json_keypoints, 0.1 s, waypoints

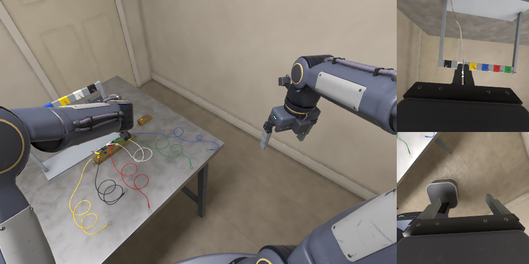R 366 -358 1069, 0 0 -100, 0 -100 0, 110. L 644 175 1079, 76 48 -43, -54 84 -2, 4. Camera 49 -22 1540, 65 -17 -74, -26 -97 0
{"right": {"points": [366.3, -358.3, 1188.8, 366.1, -293.1, 1068.9, 366.1, -423.1, 1068.7]}, "left": {"points": [552.5, 117.8, 1130.2, 637.9, 185.3, 1078.4, 650.6, 165.3, 1078.8]}}

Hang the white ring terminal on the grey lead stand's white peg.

{"right": {"points": [366.0, -358.7, 1188.6, 365.9, -293.6, 1068.7, 365.9, -423.6, 1068.6]}, "left": {"points": [574.0, 129.6, 1124.7, 660.1, 195.5, 1072.2, 670.9, 178.6, 1072.6]}}
